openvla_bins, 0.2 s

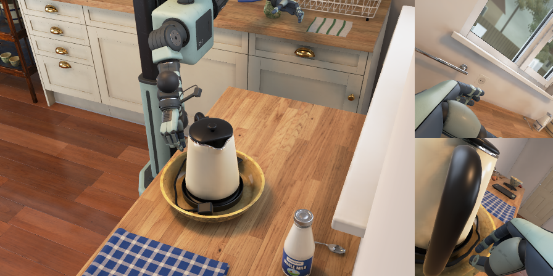R -76 26 1374, 36 84 41, -32 52 -79, 0, tips 12 30 104, 14 48 105, 5 37 62, -8 34 56. L 298 -466 1715, -32 66 -68, -95 -21 24, 81, tips 13 10 103, 18 -89 104, 3 -89 105, -11 -90 102. Camera 951, -3 -79 -61

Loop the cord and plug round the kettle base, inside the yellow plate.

133 132 128 128 106 132 1 128 128 128 128 128 128 128 128 128 128 128 128 128 128 128 128 128 128 255 128 128 128 128 128 128 128 128 128 128 128 128
